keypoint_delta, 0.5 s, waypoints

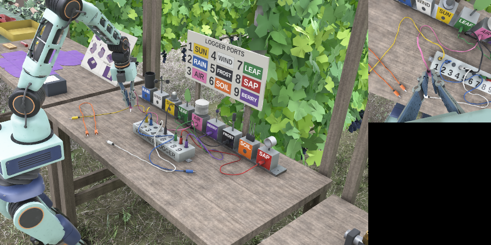R -202 766 1684, 14 98 16, 97 -11 -19, 12. Base. Camera 922, 2 45 89, 100 -5 0

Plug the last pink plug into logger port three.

R545522439581455572550460558 B500500500
